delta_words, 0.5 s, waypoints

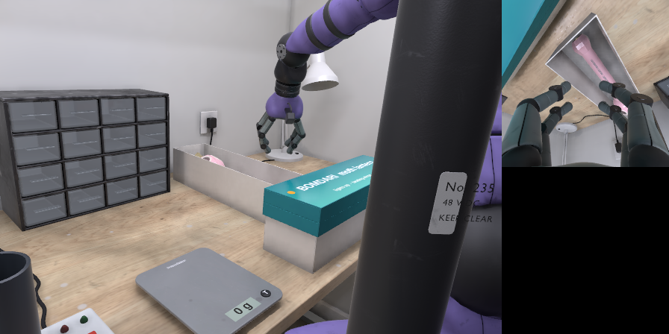R 82 200 895, -4 94 34, -99 0 -12, 41, tips 19 -29 147, 18 29 147, -18 29 147, -18 -29 147. Camera 1192, 2 28 96, 100 -5 0

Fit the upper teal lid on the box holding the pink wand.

R right 88 up 16 near 78 tipnear 3 cw 33 close 1i500500500m500499500r500500500
